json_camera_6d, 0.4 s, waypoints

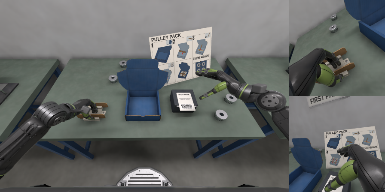R 245 -49 525, -77 20 61, 0 -95 31, 96, tips 15 -12 123, 21 106 124, 4 106 125, -13 107 122, -28 104 102. L -259 93 608, 17 61 78, 2 79 -62, 24, tips 15 -27 124, 24 -67 126, 6 -66 125, -10 -40 66, -21 -39 60. Base. Head 0 52. Camera 580, 0 -62 -78
{"right": {"position": [0.245, -0.049, 0.525], "rotation": [-0.643, -0.239, -0.728, 0.003, -0.951, 0.310], "gripper": 0.096, "thumb": [0.015, -0.012, 0.123], "index": [0.021, 0.106, 0.124], "middle": [0.004, 0.106, 0.125], "ring": [-0.013, 0.107, 0.122], "little": [-0.028, 0.104, 0.102]}, "left": {"position": [-0.259, 0.093, 0.608], "rotation": [0.985, -0.122, -0.123, 0.020, 0.785, -0.619], "gripper": 0.024, "thumb": [0.015, -0.027, 0.124], "index": [0.024, -0.067, 0.126], "middle": [0.006, -0.066, 0.125], "ring": [-0.010, -0.040, 0.066], "little": [-0.021, -0.039, 0.060]}, "base": [0.000, 0.000, 0.000], "head": [0.000, 0.900]}

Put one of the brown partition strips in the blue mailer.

{"right": {"position": [0.245, -0.049, 0.525], "rotation": [-0.643, -0.239, -0.727, 0.003, -0.951, 0.310], "gripper": 0.096, "thumb": [0.015, -0.012, 0.123], "index": [0.021, 0.106, 0.124], "middle": [0.004, 0.106, 0.125], "ring": [-0.013, 0.107, 0.122], "little": [-0.028, 0.104, 0.102]}, "left": {"position": [-0.259, 0.095, 0.610], "rotation": [0.985, -0.121, -0.123, 0.020, 0.787, -0.617], "gripper": 0.015, "thumb": [0.015, -0.032, 0.124], "index": [0.024, -0.061, 0.126], "middle": [0.006, -0.061, 0.125], "ring": [-0.011, -0.041, 0.067], "little": [-0.021, -0.039, 0.060]}, "base": [0.000, 0.000, 0.000], "head": [0.000, 0.900]}
